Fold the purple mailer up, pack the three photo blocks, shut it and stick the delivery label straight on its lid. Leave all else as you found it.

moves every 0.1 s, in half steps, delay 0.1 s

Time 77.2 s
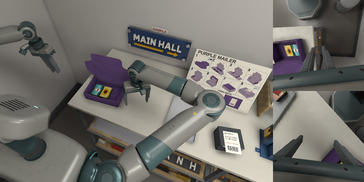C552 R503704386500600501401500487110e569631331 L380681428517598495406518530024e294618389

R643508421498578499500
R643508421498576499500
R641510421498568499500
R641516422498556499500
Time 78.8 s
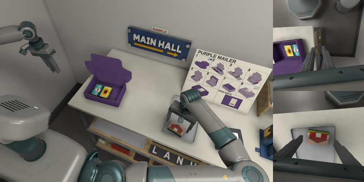C552 R558716356500600500419500559110e585646275 L380681428517598495406517530024e294618390

R500552500
R499534497
hold
hold
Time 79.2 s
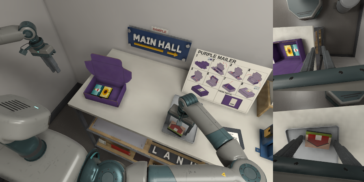C552 R558725356500600500419500559110e585648276 L380681428517598495406517530024e294618390

R498498499500500500460
R500498500500500500460
R500498500500500500460
R499498497500500500490
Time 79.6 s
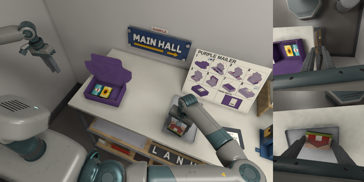C552 R558725356500600500419500559088e585648276 L380681428517598495406517530024e294618390

R499498497500500500490
R499498497500500500490
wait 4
R499470497
R496438500500494500500
R473408513500472500500e498464521
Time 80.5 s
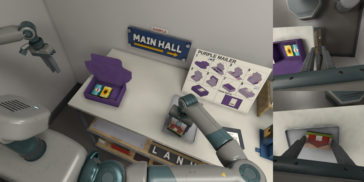C552 R558724356500600500419500559088e585648276 L380681428517598495406517530024e294618390

R446398528500446500500
R415412546501430498500
R390438560500424500500
R376464567500422500500
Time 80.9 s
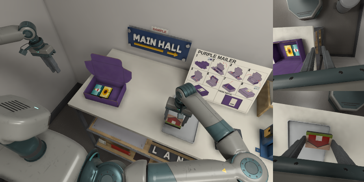C552 R550708361500600501406500535088e585641283 L380681427517598495406517530024e294618390

R371478569500422500500e468462636
R371484569500422500500e458464638
R371484569499422502500e450468637
R371486569501424503500e442478634
